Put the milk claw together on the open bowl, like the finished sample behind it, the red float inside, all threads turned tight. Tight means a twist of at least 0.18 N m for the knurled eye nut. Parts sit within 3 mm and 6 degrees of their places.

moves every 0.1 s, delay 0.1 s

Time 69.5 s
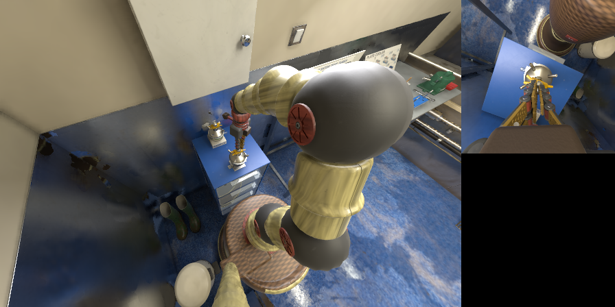C558 R510661362501600500441500419004e531529281

hold
R501499499
hold
hold
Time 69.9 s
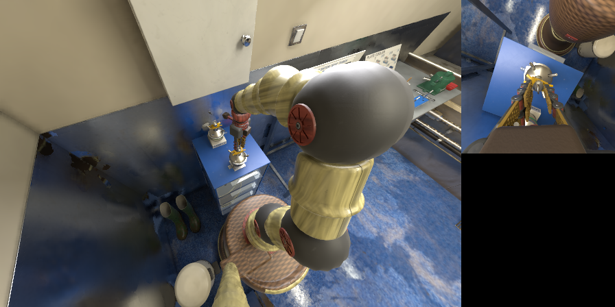C558 R510661362500600500440500420026e532529281

R501496499500500500520
R501485499
R501472498500500500539
R504459490
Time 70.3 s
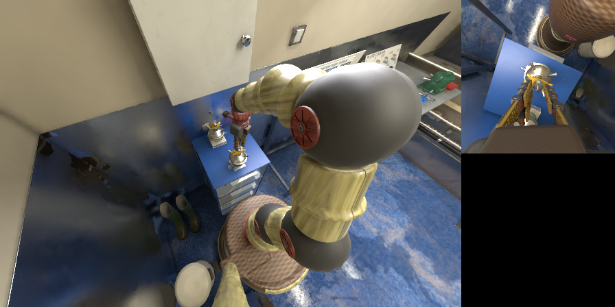C558 R510657362501600500440500420029e532528279

R507455479500500500538
R511465463
R514480452
R513492454
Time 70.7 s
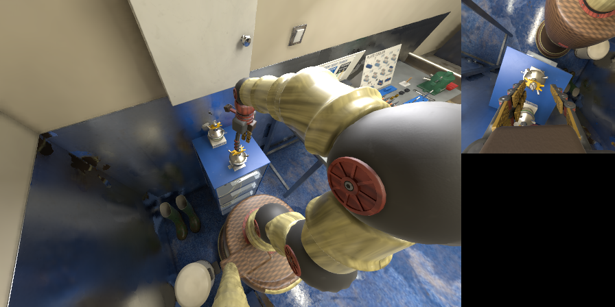C558 R513642351500600501440501420062e537526262

R510497465
R506500482
hold
hold
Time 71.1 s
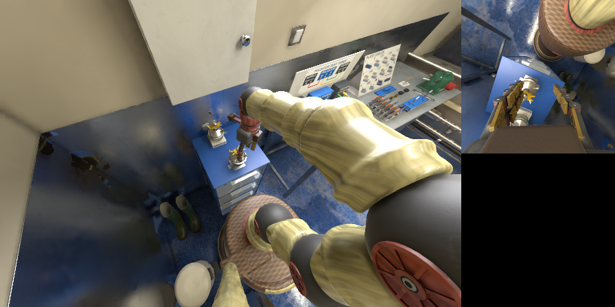C558 R516641340500600501440501420070e540527248

hold
R502499498
hold
hold
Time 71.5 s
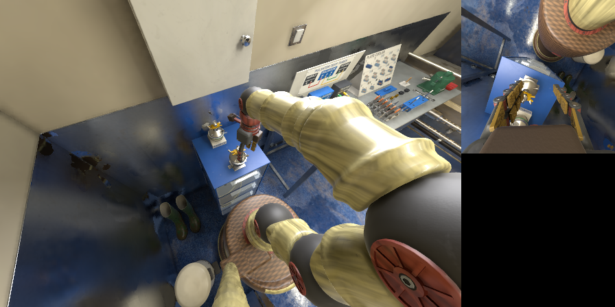C558 R516641339501600500440501420070e540527248

hold
hold
hold
hold
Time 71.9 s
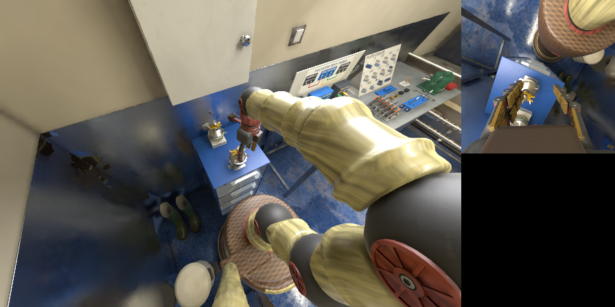C558 R516641339501600500440500420070e540527248

R501499499
hold
hold
hold
